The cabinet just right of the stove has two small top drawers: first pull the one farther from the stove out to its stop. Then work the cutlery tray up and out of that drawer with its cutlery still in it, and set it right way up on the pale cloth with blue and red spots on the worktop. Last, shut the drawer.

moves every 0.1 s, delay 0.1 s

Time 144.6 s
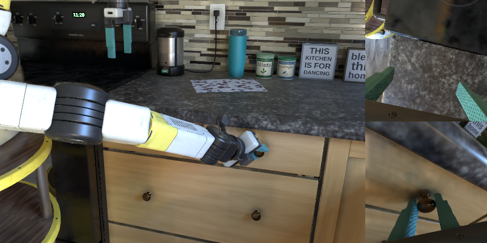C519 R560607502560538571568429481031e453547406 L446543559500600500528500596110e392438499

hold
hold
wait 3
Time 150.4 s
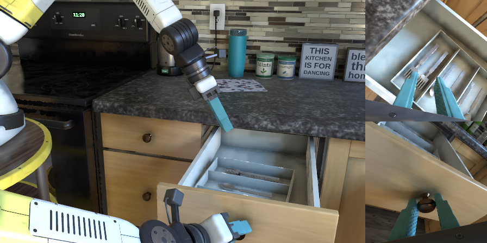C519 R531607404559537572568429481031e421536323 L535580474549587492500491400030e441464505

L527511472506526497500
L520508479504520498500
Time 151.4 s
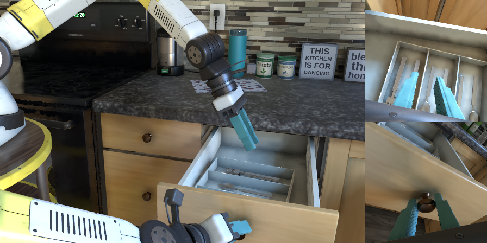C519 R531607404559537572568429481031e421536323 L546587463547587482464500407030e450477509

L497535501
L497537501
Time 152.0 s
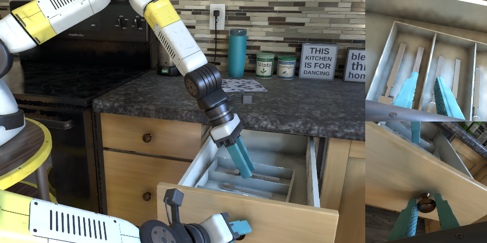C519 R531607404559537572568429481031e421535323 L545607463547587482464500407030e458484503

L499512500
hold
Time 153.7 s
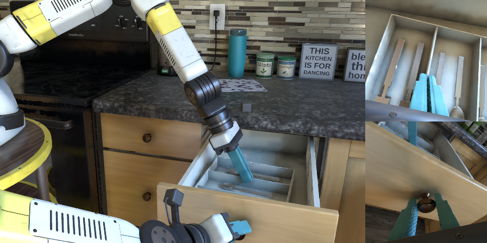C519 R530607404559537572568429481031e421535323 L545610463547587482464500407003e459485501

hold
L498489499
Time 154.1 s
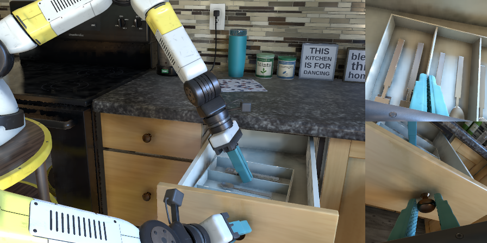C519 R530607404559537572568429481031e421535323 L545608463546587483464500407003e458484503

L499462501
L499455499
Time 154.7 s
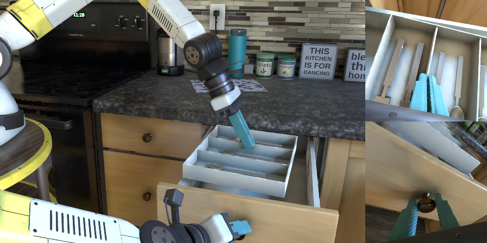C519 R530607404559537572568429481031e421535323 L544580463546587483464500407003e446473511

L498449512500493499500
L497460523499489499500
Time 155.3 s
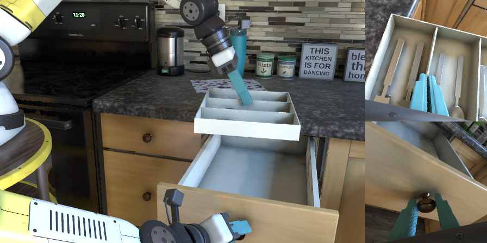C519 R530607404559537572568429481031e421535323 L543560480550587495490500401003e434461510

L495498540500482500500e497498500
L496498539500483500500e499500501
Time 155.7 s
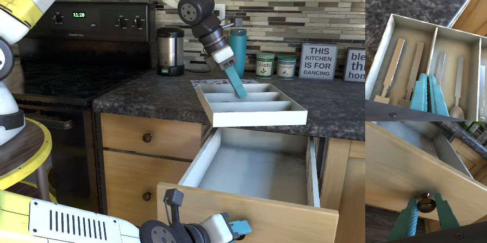C519 R530607404559537572568429481031e421535323 L542561499549587509517500402003e432459510

L494498540500482500500
L495498540500482499500
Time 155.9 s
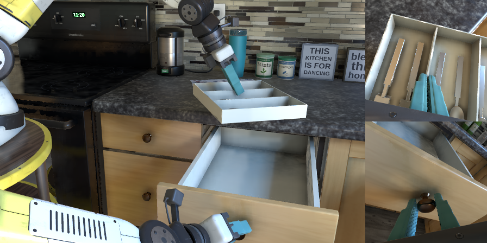C519 R530607404559537572568429481031e421535323 L541561510547587517534500406003e432459509

L495498540500483499500
L494497540501483500500
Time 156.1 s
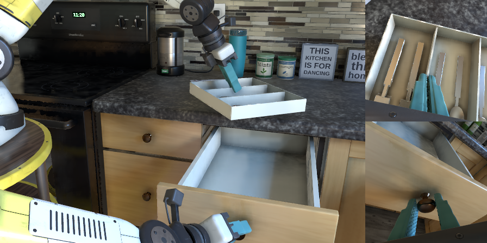C519 R530607404559537572568429481031e421535323 L540561517545587522544500410003e432459510

L493498540501482500500
L494498539500482499500
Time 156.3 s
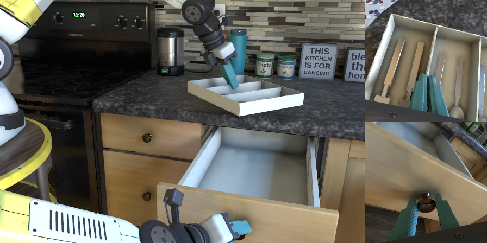C519 R530607404559537572568429481031e421535323 L539561526541587528555500417003e433460510

L494498539500483499500
L494498539500483500500
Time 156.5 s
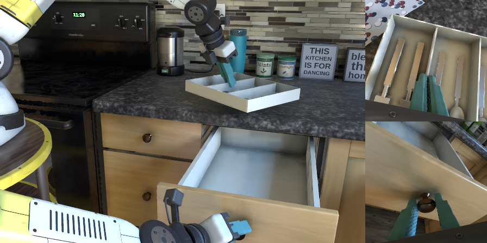C519 R530607404559537572568429481031e421535323 L538561535537587533566500425003e434461511

L494498539500483500500
L494498539500482499500
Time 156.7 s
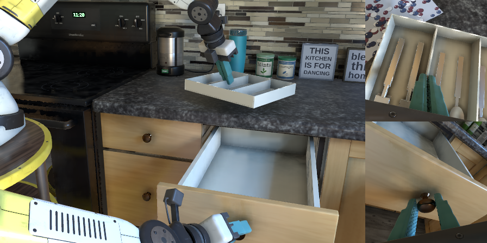C519 R530607404559537572568429481031e421535323 L537561544532587538576500435003e436464512

L493497539501482499500
L493498538501483499500
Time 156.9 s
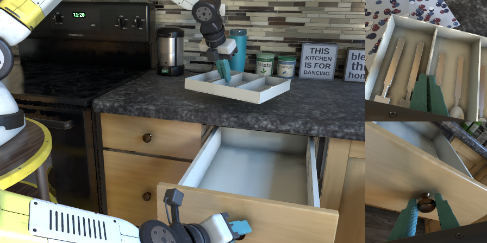C519 R530607404559537572568429481031e421535323 L536561553527587542584500446003e438466513

L494498538500483499500
L493498538500483500500
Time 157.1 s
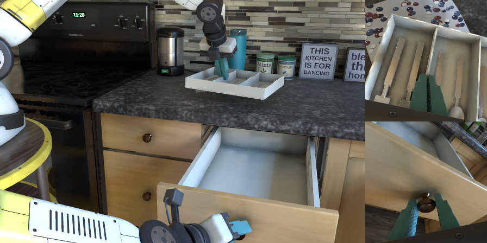C519 R530607404559537572568429481031e421535323 L535562561521587545591500458003e441470515

L493497538500483500500e514525512
L493498539501483499500
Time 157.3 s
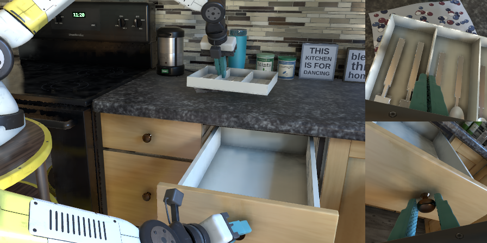C519 R530607404559537572568429481031e421535323 L534561570514587547596501470003e444475517

L493498539501482499500
L494497537501483499500
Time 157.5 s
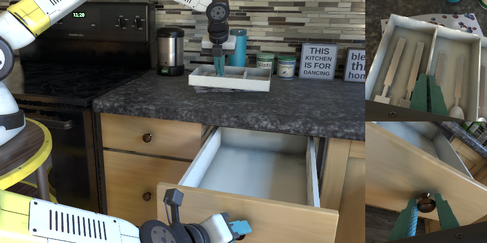C519 R530607404559537572568429481031e421535323 L532562579508587549599500484003e447481520

L495498536501484499500
L495504531501486499500
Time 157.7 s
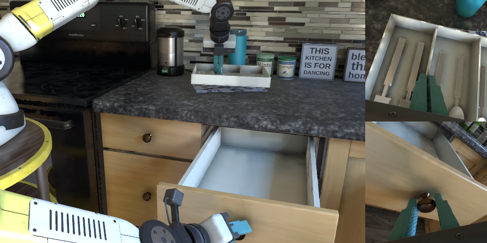C519 R530607403559537572568429481031e421535323 L532562587501587550600500497003e451489521

L495510523501489499500
L497514513501494499500
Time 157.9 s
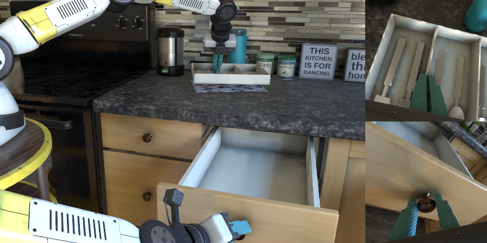C519 R530607403559537572568429481031e421535323 L530565595495587549600500509003e454497523

L498514505501498500500
L498508501501499500500
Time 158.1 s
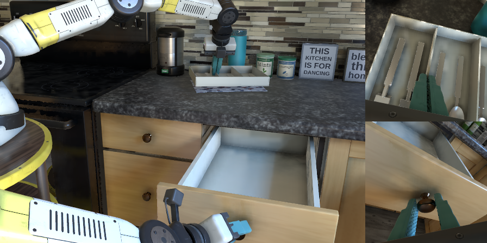C519 R530607403559537572568429481031e421535323 L530568596494587549599500511003e455501523

hold
hold
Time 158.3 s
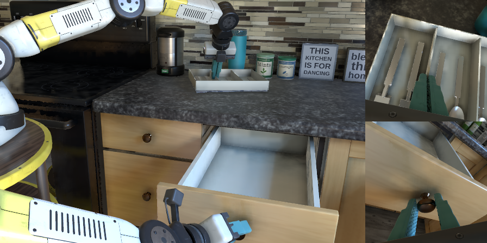C519 R530607403559537572568429481031e421535323 L530570597494586550599500512003e456501523

hold
hold
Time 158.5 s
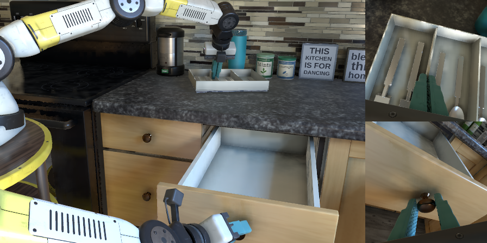C519 R530607403559537572568429481031e421535323 L530569597494587550599500512003e455501523

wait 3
L499496498
hold
hold
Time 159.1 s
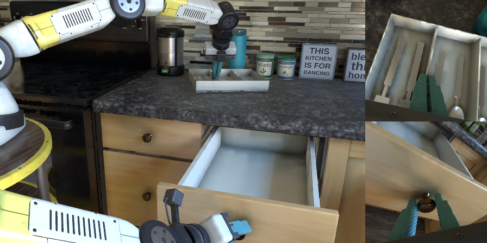C519 R530607403559537572568429481031e421535323 L530569596494587550599500512003e456501523

L498497499500500499500
L498499499
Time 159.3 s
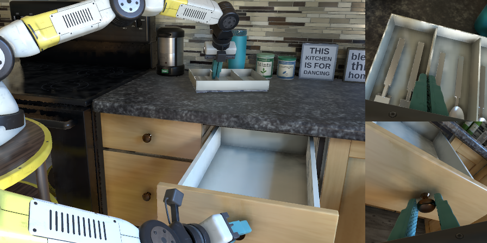C519 R530607403559537572568429481031e421535323 L530569596494587550599500512003e455501523

L498501499
L498503499
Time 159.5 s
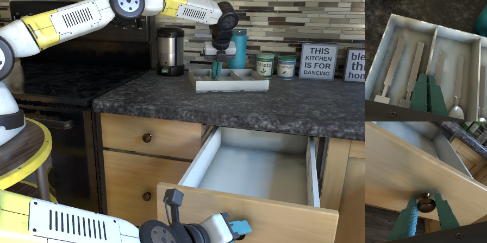C519 R530607403559537572568429481031e421535323 L530570596494587549599500512003e455501524

L498503499
L498503499
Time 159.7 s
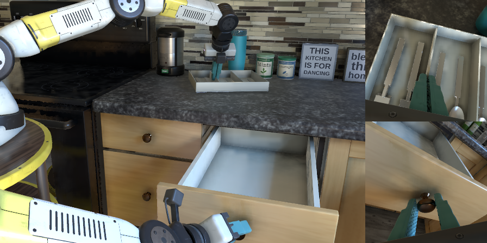C519 R530607403559537572568429481031e421535323 L530571596495587550599500512003e455501524

L498503499
R499499500500500500500 L498497499
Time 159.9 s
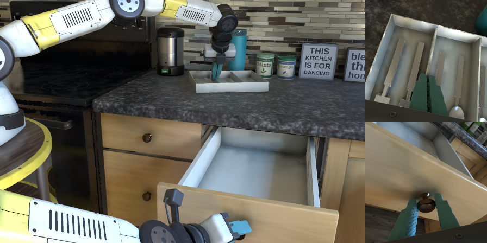C519 R530607403559537572568429481031e421535323 L530571596495587550599499512003e455501524

hold
hold
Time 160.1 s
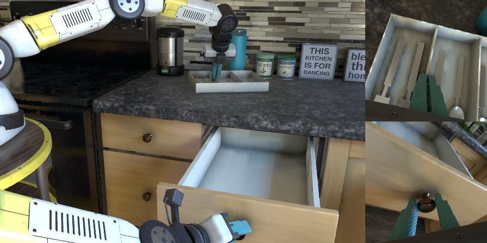C519 R530607403559537572568429481031e421535323 L530571596494587550599500512003e455501524

R499499499
L499498499
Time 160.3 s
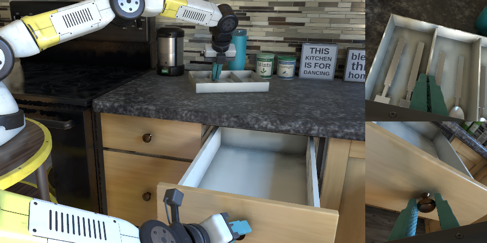C519 R530607403559537572568429481031e421535323 L530571596494587550599500512003e455501524

hold
L498499498500500500528
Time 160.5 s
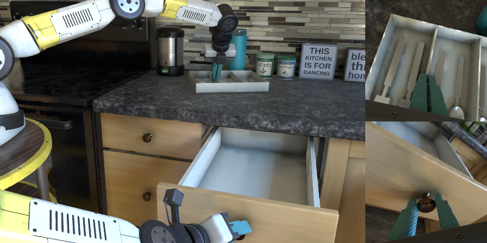C519 R530607403559537572568429481031e421535323 L530571596494587550599500512003e455502524

L498499499
hold
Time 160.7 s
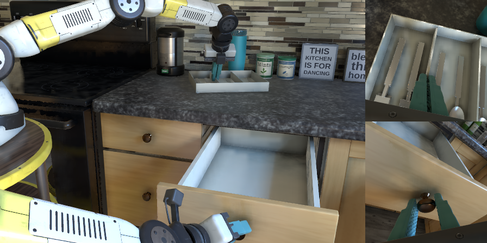C519 R530607403559537572568429481031e421535323 L530571596494587550599500512003e455502524

hold
hold
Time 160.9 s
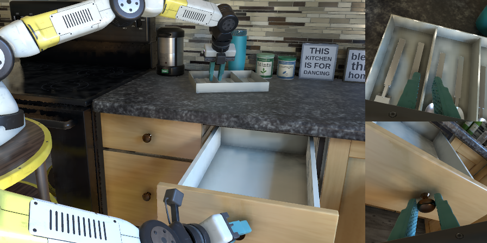C519 R530607403559537572568429481031e421535323 L530571597494587550599500512031e455502524

hold
R499499500
R501499507 L498492498
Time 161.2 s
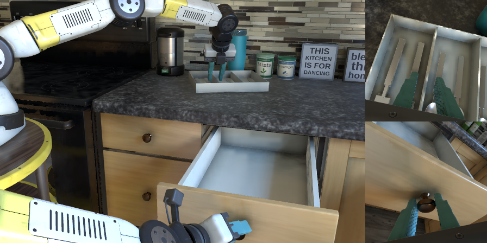C519 R530607403559537572568429481031e421535323 L530571596494587550599500512031e455502524

R504499518 L498482497
R508499533 L500472493
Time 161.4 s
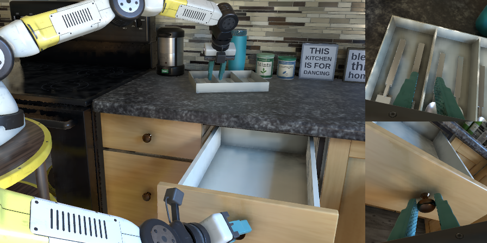C519 R531607406559538571568429481031e422536324 L530568596494587550599500512031e455500523

R511499544 L501465487
R513499550 L501464478
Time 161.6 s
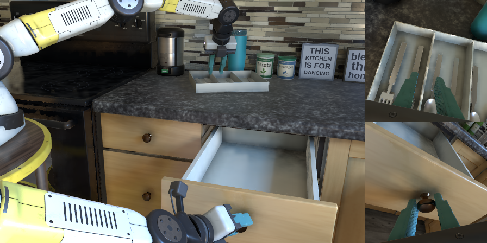C519 R534607415559538571568429481031e426537328 L531560593495587550599500512031e455497521

R513499552 L501465470
R513499553 L502468466
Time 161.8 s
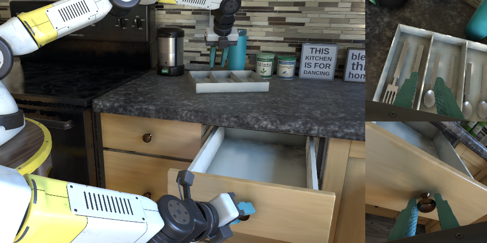C519 R537607425559538571568429481031e431540334 L532553587495587550599499511031e454491518

R513499553 L501470467
R513499553 L501476473
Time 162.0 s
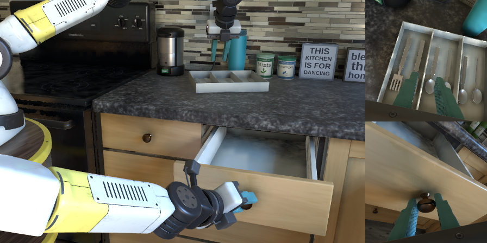C519 R540607436559538571568429481031e436542341 L532546580495587550599499512031e453486515

R513499553 L501481479
R513498553 L500488487
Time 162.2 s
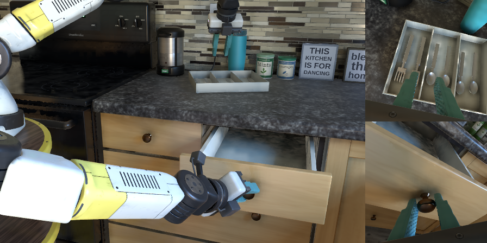C519 R543607447559538571568429481031e441544348 L533542575495587550599499512031e453483512

R512498553
R512498553
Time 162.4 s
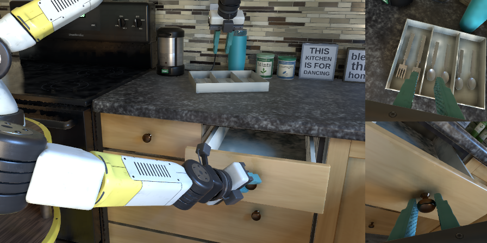C519 R546607458559538571568429481031e445545357 L533541574494587550599500512031e453482512

R512498553
R512498553
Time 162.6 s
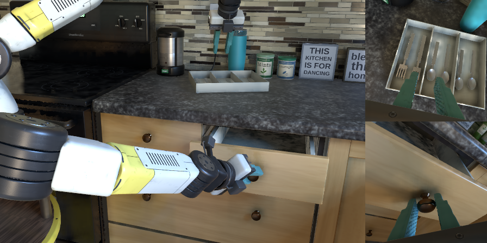C519 R550607469559538571568429481031e448546367 L533541574494587550599500512031e453483512

R511498552
R511498551
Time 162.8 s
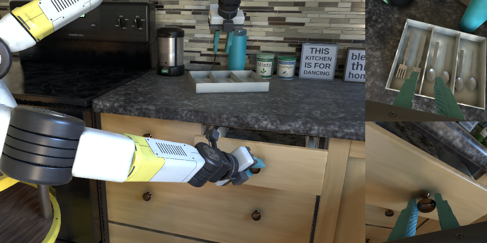C519 R553607480559538571568429481031e451547378 L533541574494587550599500512031e453483512

R510498550
R508498543
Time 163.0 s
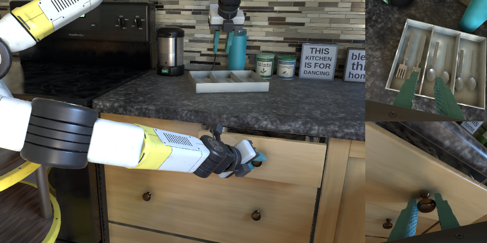C519 R556607491559538571568430481031e453546390 L533541574494587550599500512031e453482512

R506498535 L498499498
R503498525
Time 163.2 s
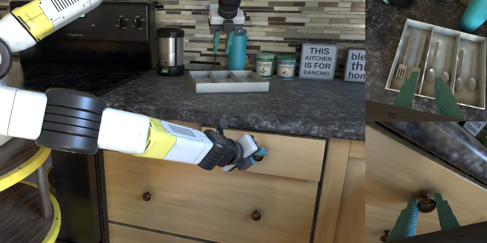C519 R558607499559538571568430481031e453546400 L533541574494587550599500512031e453482512

R501498517
R499498512
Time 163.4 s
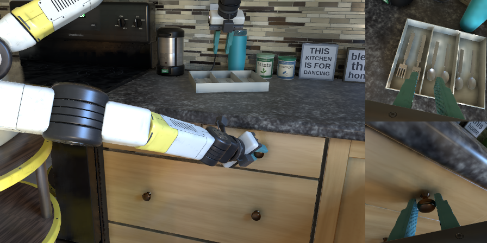C519 R559607501559538571568430481031e453546405 L533541574494587550599500512031e453482512

R499498511
R498498509
